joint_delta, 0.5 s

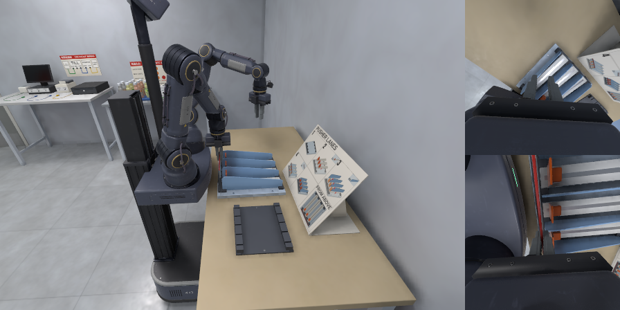R joints -32 19 16 136 -28 45 -20, 230 -54 962, 1 -1 -100, 100 0 1, 4. L joints 4 23 31 93 -30 78 -106, 442 140 1089, 0 0 -100, 62 -78 0, 22. Torso joints 537. Base. Camera 281 -960 1500, 1 86 -50, 100 -3 -4

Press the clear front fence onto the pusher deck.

R418653401533371326644496 L500499500501501500500500 B500500500
